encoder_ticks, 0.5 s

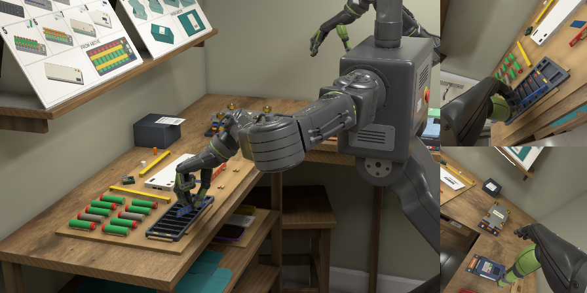R joints -39 75 91 136 98 -103 32, 267 -380 267, 0 0 -100, 100 0 0, 96, tips 15 -12 123, 21 106 124, 4 106 125, -13 107 122, -28 104 102. L joints 96 83 -112 139 35 -76 67, 380 350 59, 2 29 -96, -100 -9 -5, 0, tips 15 -40 124, 24 -53 125, 6 -53 125, -10 -42 56, -22 -41 51. Torso joints 348. Base. Camera -307 1585 721, 41 -84 -35, -90 -43 -3
1607,2905,3079,3598,3165,880,2417,96,15,-12,123,21,106,124,4,106,125,-13,107,122,-28,104,102,3146,2988,770,3631,2445,1178,2809,0,15,-40,124,24,-53,125,6,-53,125,-10,-42,56,-22,-41,51,348,0,0,2048

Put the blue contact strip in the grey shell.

1607,2905,3080,3598,3165,880,2417,96,15,-12,123,21,106,124,4,106,125,-13,107,122,-28,104,102,3135,3073,773,3602,2491,1348,2722,0,16,-50,120,23,-48,123,6,-48,122,-10,-43,56,-21,-41,51,348,0,0,2048
